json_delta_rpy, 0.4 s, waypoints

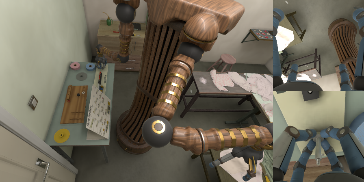R 12 -706 31, 0 0 -100, -13 -99 0, 21, tips 0 -21 178, 20 0 178, 0 20 178, -21 0 178. L 218 690 602, 0 0 -100, 94 -34 0, 195, tips 0 110 179, 110 0 179, 0 -110 179, -110 0 179. Base. Camera 734 451 1339, -48 -38 -79, -71 70 10

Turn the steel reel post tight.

{"right": {"position": {"x": -0.1, "y": 0.1, "z": 1.8}, "rotation": {"roll": 0.0, "pitch": 0.1, "yaw": -45.7}, "grip": 0.03, "thumb": {"thumb_x": 0.0, "thumb_y": 9.3, "thumb_z": -4.9}, "index": {"index_x": -11.9, "index_y": 0.6, "index_z": -6.6}, "middle": {"middle_x": -2.0, "middle_y": -12.1, "middle_z": -7.0}, "ring": {"ring_x": 12.5, "ring_y": -0.5, "ring_z": -6.7}}, "left": {"position": {"x": 0.2, "y": 0.3, "z": -0.2}}}
